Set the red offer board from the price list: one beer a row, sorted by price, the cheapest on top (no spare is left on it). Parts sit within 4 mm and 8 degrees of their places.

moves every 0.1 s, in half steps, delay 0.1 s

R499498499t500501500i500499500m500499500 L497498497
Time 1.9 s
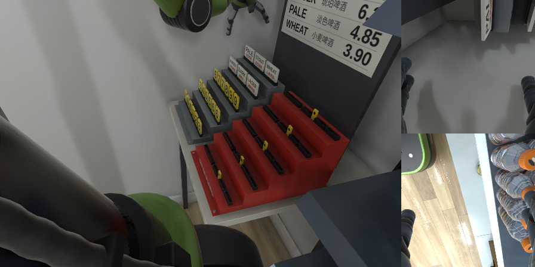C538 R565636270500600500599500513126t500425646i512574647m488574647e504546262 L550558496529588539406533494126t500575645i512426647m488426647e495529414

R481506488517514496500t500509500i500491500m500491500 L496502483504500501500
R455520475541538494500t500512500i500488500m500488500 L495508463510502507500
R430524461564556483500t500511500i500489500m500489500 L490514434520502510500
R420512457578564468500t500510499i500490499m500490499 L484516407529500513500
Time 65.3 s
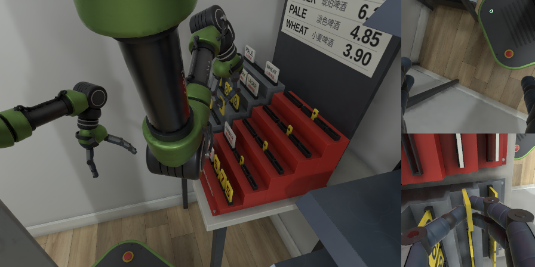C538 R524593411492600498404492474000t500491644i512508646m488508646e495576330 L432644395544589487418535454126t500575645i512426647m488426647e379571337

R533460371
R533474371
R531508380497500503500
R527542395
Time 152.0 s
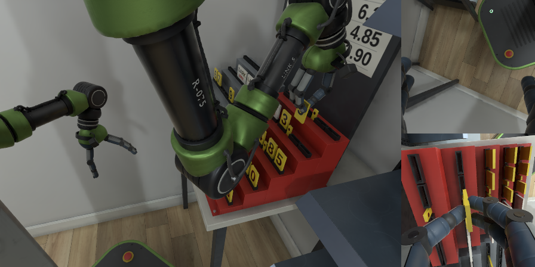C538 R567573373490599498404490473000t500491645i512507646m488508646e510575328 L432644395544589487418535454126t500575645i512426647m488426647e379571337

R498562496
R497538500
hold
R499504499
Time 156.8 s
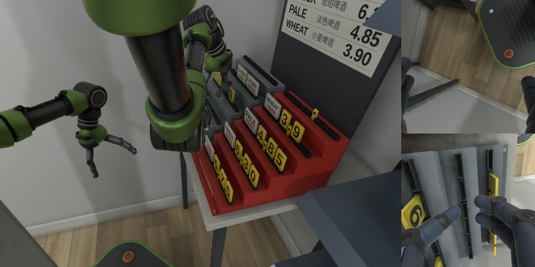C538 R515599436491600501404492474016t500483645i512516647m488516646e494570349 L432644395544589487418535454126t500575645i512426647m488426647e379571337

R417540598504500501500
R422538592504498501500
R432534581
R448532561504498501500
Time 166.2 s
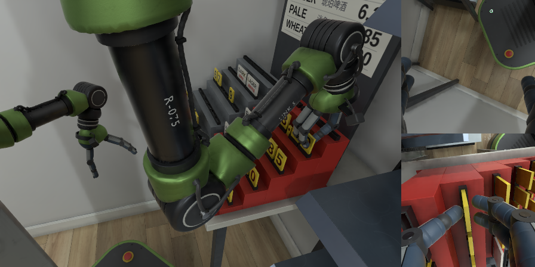C538 R570588362488599504404489474011t500485645i512513647m488514647e500578315 L432644395544589487418535454126t500575645i512426647m488426647e379571337

R489448539499500499500
R480454573
R470470605497500497500
R464484624
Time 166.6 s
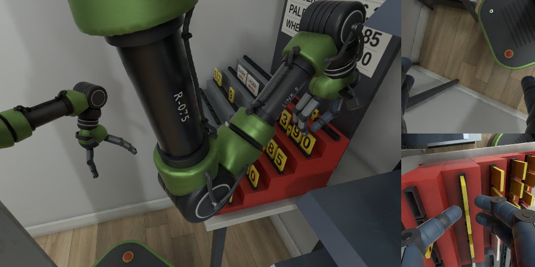C538 R569581367489599503404490474015t500483645i512516647m488516647e504577319 L432644395544589488418535454126t500575645i512426647m488426647e379571337

R461494632
R461496635499500499500
R461496635499500499500
R460496634497498497500
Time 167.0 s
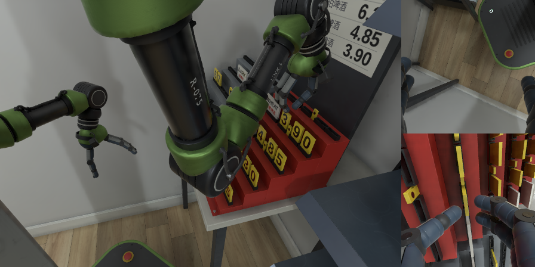C538 R563579388490599501404490475015t500483645i512516647m488516647e508575330 L432644395544589487418535454126t500575645i512426647m488426647e379571337

R461496632
R461496632
R463494634499500499500
R464494629
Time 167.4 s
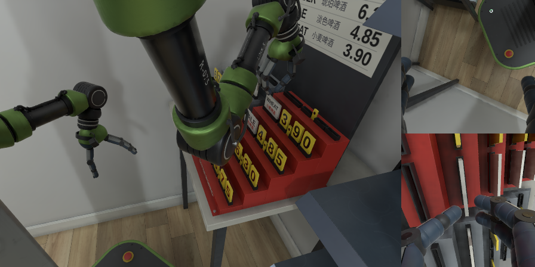C538 R557579411491600499404491474015t500483645i512516647m488516647e510570344 L432644395544589487418535454126t500575645i512426647m488426647e379571337

R466496618499500499500
R471500598500498497500
R478508572
R487514545
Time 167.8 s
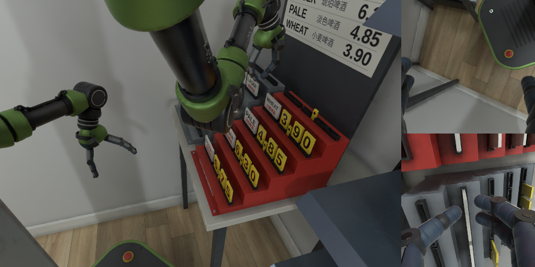C538 R551579431491600497404491474015t500483645i512516647m488516647e510563357 L432644395544589487418535454126t500575645i512426647m488426647e379571337

R493514520
hold
hold
hold
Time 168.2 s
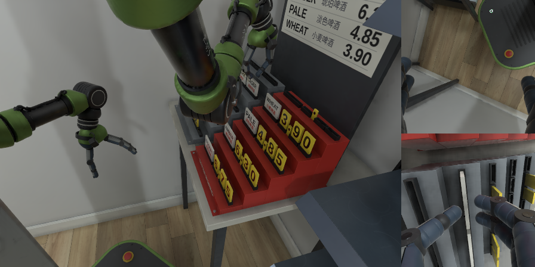C538 R549581437492600498404492473015t500483645i512516647m488516647e509561360 L432644395544589487418535454126t500575645i512426647m488426647e379571337

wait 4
R501498496
hold
hold
hold
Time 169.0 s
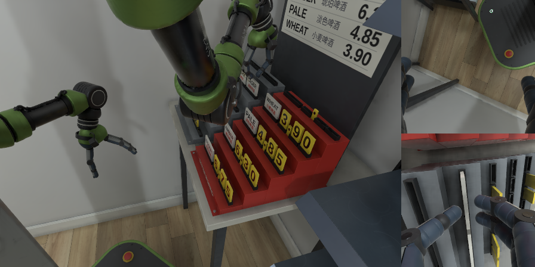C538 R549581437492600498404492473015t500483645i512516647m488516647e509561360 L432644395544589487418535454126t500575645i512426647m488426647e379571337

R499516499
R499534499i500499499
R500542500t500503499i500496499m500496499
R503538500t500501501i500498500m500498500
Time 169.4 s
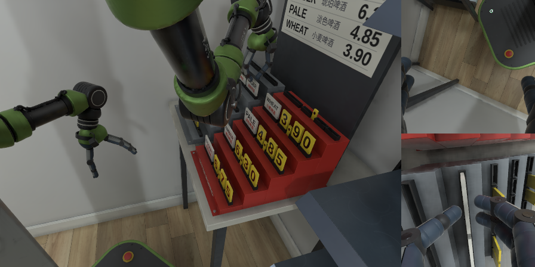C538 R549584437492600498404492473015t500483645i512515647m488516647e509562359 L432644395544589487418535454126t500575645i512426647m488426647e379571337

R501524499t500504499i500496499m500496499
Rt500499500i500501500m500501500
R500502497t500499500i500501500m500501500
Rt500503501i500497501m500497501
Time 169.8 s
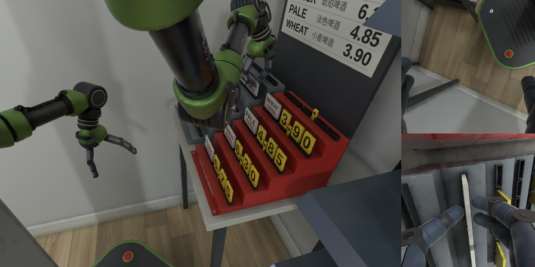C538 R550588437492600498404492473011t500485645i512513646m488514646e509563358 L432644395544589487418535454126t500575645i512426647m488426647e379571337

Rm500496500
Ri500495500m500495500
Rt500505500i500494500m500494500
Rt500506500i500494500m500495500
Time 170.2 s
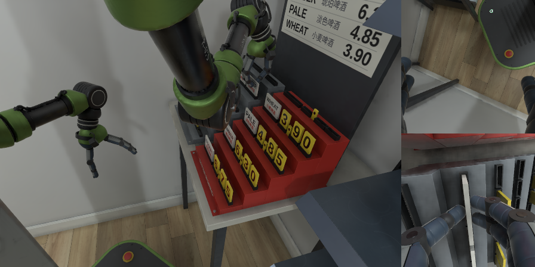C538 R550588437492600498404492473004t500489646i512510647m488510647e509563358 L432644395544589487418535454126t500575645i512426647m488426647e379571337

Rt500501500i500499500m500497500
Rt500506497i500495497m500496498
Rt500511494i500491495m500492496
R499496499t500516492i500488494m500488494
R499478499
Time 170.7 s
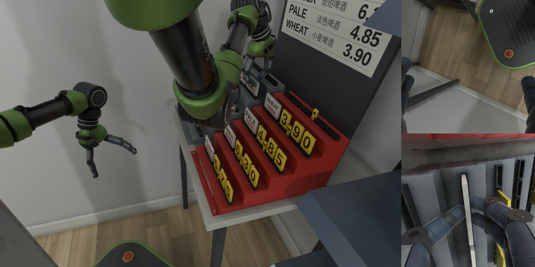C538 R550588437492600498404492473001t500490646i512508647m488508647e509563358 L432644395544589487418535454126t500575645i512426647m488426647e379571337

R503454494i500488495
R517432478
R535420456499500501500
R557428428
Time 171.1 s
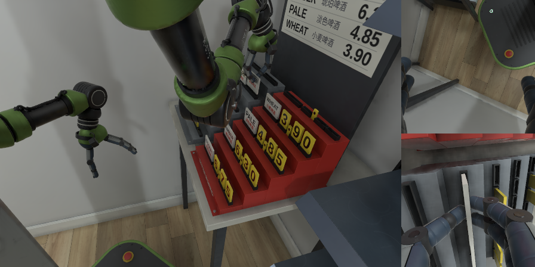C538 R551581436492600498404492473000t500491645i512508647m488508647e511561359 L432644395544589487418535454126t500575645i512426647m488426647e379571337

R573442407
R583458397499500501500
R584464395499500501500
R577476403
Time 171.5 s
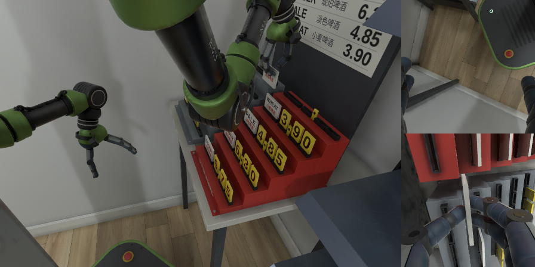C538 R561572423492600498404491473000t500491645i512508647m488508647e515562356 L432644395544589487418535454126t500575645i512426647m488426647e379571337

R565488416499500501500
R544510443
R524524468
R508526485
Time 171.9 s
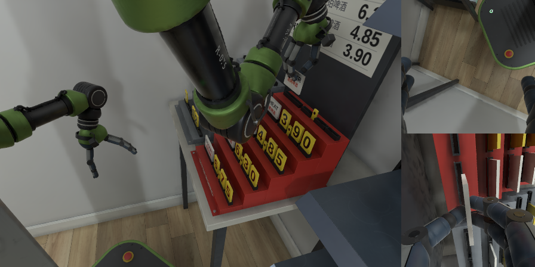C538 R573570409490600498404490474000t500491645i512508647m488508647e520564350 L432644395544589487418535454126t500575645i512426647m488426647e379571337

hold
hold
hold
hold
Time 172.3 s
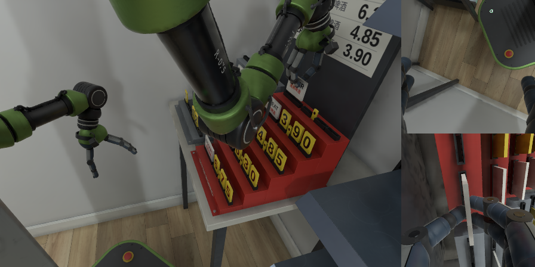C538 R574573407490600497404490474000t500491645i512508647m488508647e520565348 L432644395544589487418535454126t500575645i512426647m488426647e379571337

hold
hold
R497498500
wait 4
R499504499
R500508497
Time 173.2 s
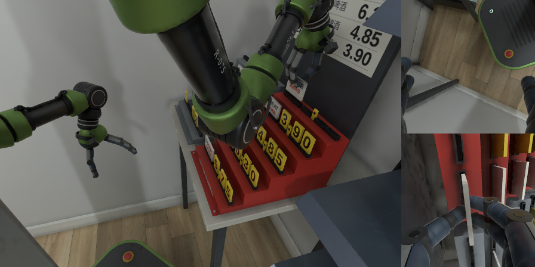C538 R574573408491600497404490474000t500491645i512508647m488508647e520565348 L432644395544589487418535454126t500575645i512426647m488426647e379571337

R500512497501500499500
R500512497
R497514497503500497500
R497514497
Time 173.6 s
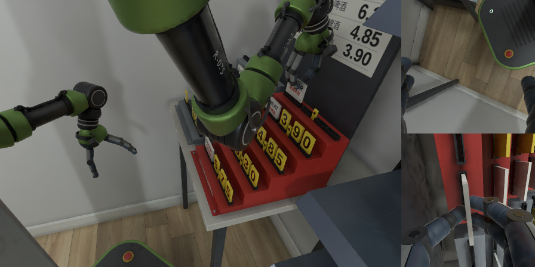C538 R574575408491600498404491474000t500491645i512508647m488508647e519566347 L432644395544589487418535454126t500575645i512426647m488426647e379571337

R497514497
R499510499
hold
R499502499
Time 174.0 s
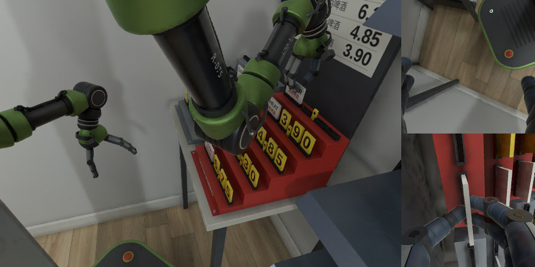C538 R574577408492600498404492473000t500491645i512508647m488508647e518567346 L432644395544589487418535454126t500575645i512426647m488426647e379571337

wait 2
Rt500509496i500492497m500492497
Rt500501500i500499500m500499500
Rt500499500i500501500m500501500
Rt500498500i500503500m500503500
Rt500497499i500504499m500504499
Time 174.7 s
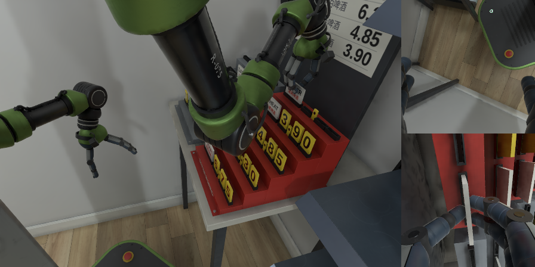C538 R574578408492600498404492473002t500490646i512509647m488509647e518567345 L432644395544589487418535454126t500575645i512426647m488426647e379571337

Rt500496499i500505499m500505499
hold
Rt500498500i500502500m500502500
R499492499t500497500i500503500m500503500
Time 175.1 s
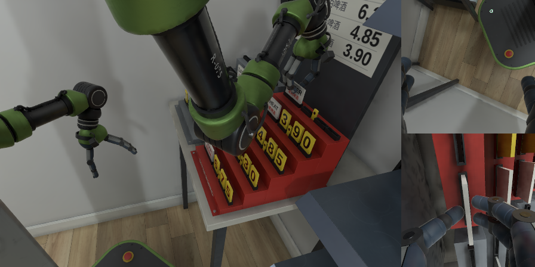C538 R574578408492600498404492473010t500486645i512513646m488513646e518567345 L432644395544589487418535454126t500575645i512426647m488426647e379571337

R499470499
R490446502
R468424509
R439432517
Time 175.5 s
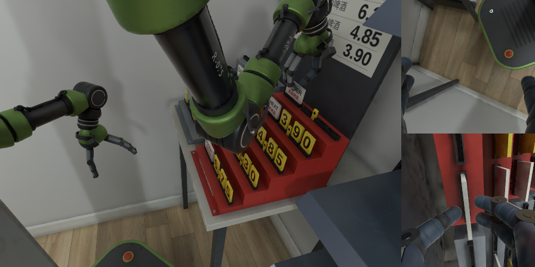C538 R574574408492600498404492473015t500483645i512516646m488516646e519566347 L432644395544589487418535454126t500575645i512426647m488426647e379571337

R408470527501500501500
R388516534
R380554534503500503500
R381572533
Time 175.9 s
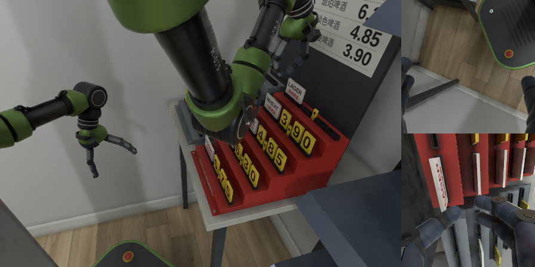C538 R561568412492600499404492473016t500483645i512516646m488516646e515565350 L432644395544589487418535454126t500575645i512426647m488426647e379571337

R385580531504500501500
R387580532
R387582532504500501500
R387582532
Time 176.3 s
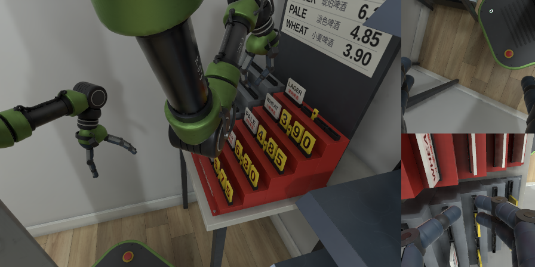C538 R540582418491600501404492473016t500483645i512516646m488516646e502571343 L432644395544589487418535454126t500575645i512426647m488426647e379571337

R387582532504500501500
R388580531
R388580534504500501500
R391578531
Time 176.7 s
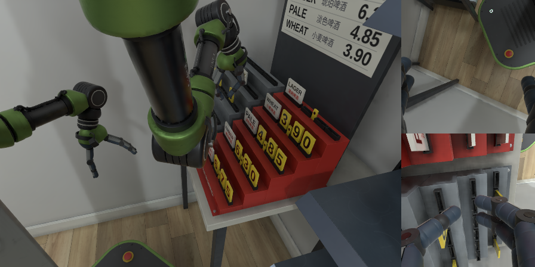C538 R523594423491600502404492473016t500483645i512516646m488516646e496573340 L432644395544589487418535454126t500575645i512426647m488426647e379571337

R401572529504500501500
R418564522
R443554516
R466542507
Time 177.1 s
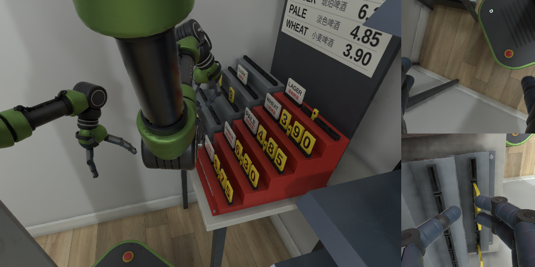C538 R505608429491600504404492473016t500483645i512516646m488516646e490574338 L432644395544589487418535454126t500575645i512426647m488426647e379571337

R485524502
hold
hold
hold
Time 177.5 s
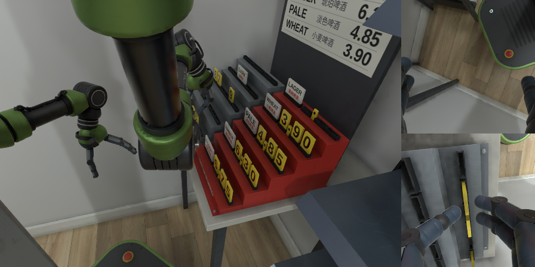C538 R502612430491599504404492473016t500483645i512516646m488516646e490574338 L432644395544589487418535454126t500575645i512426647m488426647e379571337

hold
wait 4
R500518497
R500534497t500502500i500498500m500498500
R501544496t500502499
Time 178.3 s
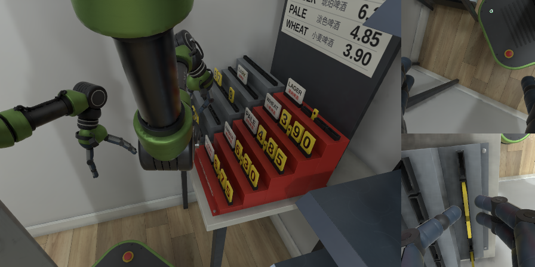C538 R502614430491599504404492473016t500483645i512516646m488516646e490574338 L432644395544589487418535454126t500575645i512426647m488426647e379571337

R503538497t500502500
Rt500503499i500497499m500497499
R501510499501500501500t500500501i500499500m500499500
Rt500502499i500497499m500497499
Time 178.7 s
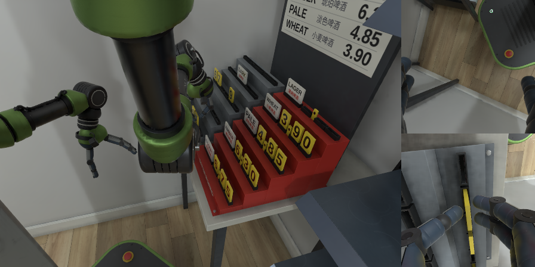C538 R502620430491599504404492473010t500486644i512514646m488514646e490574337 L432644395544589487418535454126t500575645i512426647m488426647e379571337

Rt500501501i500498501m500499501
Rt500503501i500497501m500497501
Ri500497501m500497501
Rt500504500i500495500m500495500
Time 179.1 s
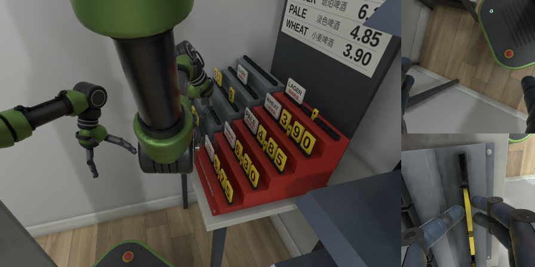C538 R502620430490599504404492473007t500487645i512511647m488512647e490574337 L432644395544589487418535454126t500575645i512426647m488426647e379571337

Rt500505500i500494500m500495500
Rt500505500i500494500m500495500
Rt500503499i500497499m500498499
Rt500508495i500494496m500494496
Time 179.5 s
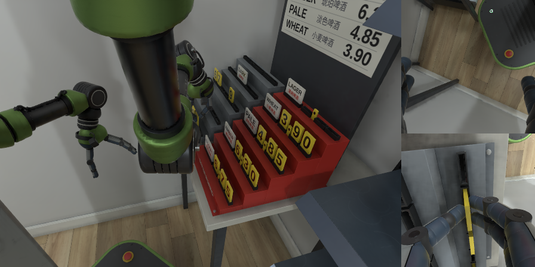C538 R502620430490599505404492473001t500490646i512508648m488509647e490574337 L432644395544589487418535454126t500575645i512426647m488426647e379571337

Rt500514492i500490494m500490494
Rt500514492i500489494m500489494
R500496497t500513494m500489496
R500478497
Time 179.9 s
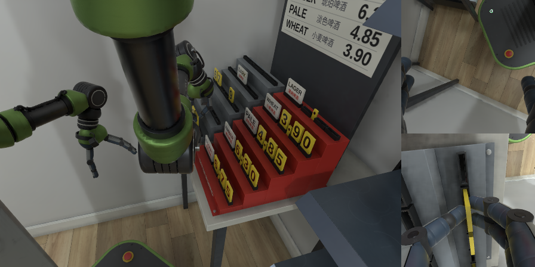C538 R502620430490599504404492473000t500491644i512508646m488508646e490574337 L432644395544589487418535454126t500575645i512426647m488426647e379571337

R501456499m500489496
R506424497i500489495
R512400492
R529388483
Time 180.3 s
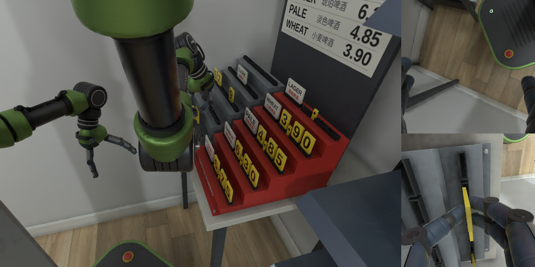C538 R502612430490599505404492473000t500491645i512508646m488508646e490574338 L432644395544589487418535454126t500575645i512426647m488426647e379571337

R547388472
R569398460
R585410453
R597426447
